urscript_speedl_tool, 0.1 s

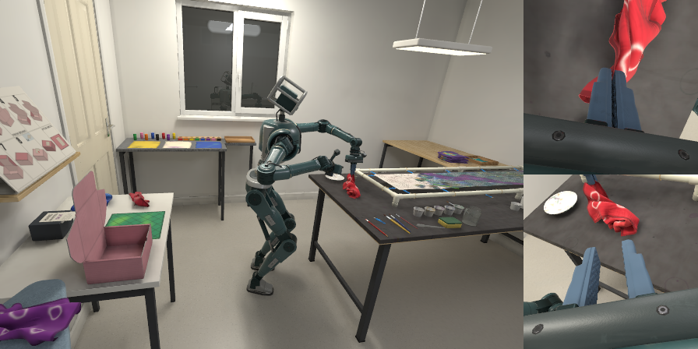R 453 480 1413, 59 40 70, 77 -1 -64, 24. L 664 598 1737, 1 99 -17, -98 -2 -19, 2. Base. Camera 1497, 2 35 94, 100 -6 0

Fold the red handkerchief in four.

speedl(in_tool([0.000, 0.000, 0.000, 0.00, 0.00, 0.00]), a=5) # right
rq_move(199) # right
speedl(in_tool([0.033, 0.033, -0.146, 0.05, 0.14, -0.13]), a=5) # left
rq_move(249) # left
set_base([0.000, 0.000, 0.00])
